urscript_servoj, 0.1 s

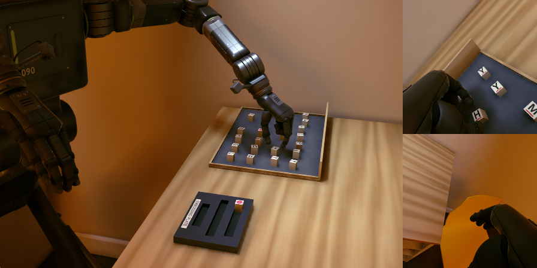R joints 81 68 -66 131 -116 86 -119, 412 -250 245, 0 0 -100, 100 0 0, 96, tips 15 -12 123, 21 106 124, 4 106 125, -13 107 122, -28 104 102. L joints 91 78 -115 98 60 -33 42, 470 454 49, 0 0 -100, -100 -5 0, 17, tips 15 -25 125, 15 -70 126, 6 -44 74, -10 -40 66, -22 -39 59. Torso joints 306. Base. Camera 1027 -663 619, -54 74 -41, 81 59 0
servoj([1.4127, 1.1820, -1.1449, 2.2921, -2.0267, 1.4972, -2.0807]) # right
rq_move(0) # right
set_thumb([0.015, -0.012, 0.123]) # right
set_index([0.021, 0.106, 0.124]) # right
set_middle([0.004, 0.106, 0.125]) # right
set_ring([-0.013, 0.107, 0.122]) # right
set_little([-0.028, 0.104, 0.102]) # right
servoj([1.5914, 1.3675, -2.0127, 1.7090, 1.0415, -0.5681, 0.7327]) # left
rq_move(211) # left
set_thumb([0.015, -0.025, 0.125]) # left
set_index([0.015, -0.070, 0.126]) # left
set_middle([0.006, -0.044, 0.074]) # left
set_ring([-0.010, -0.040, 0.066]) # left
set_little([-0.022, -0.039, 0.059]) # left
set_torso([0.306])
set_base([0.000, 0.000, 0.0000])

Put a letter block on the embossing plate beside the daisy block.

servoj([1.5494, 1.3530, -2.0196, 1.6857, 1.0068, -0.5217, 0.7614]) # left
rq_move(230) # left
set_thumb([0.015, -0.030, 0.125]) # left
set_index([0.015, -0.063, 0.126]) # left
set_ring([-0.010, -0.041, 0.065]) # left
set_little([-0.021, -0.040, 0.058]) # left
set_base([0.000, 0.000, -0.0002])
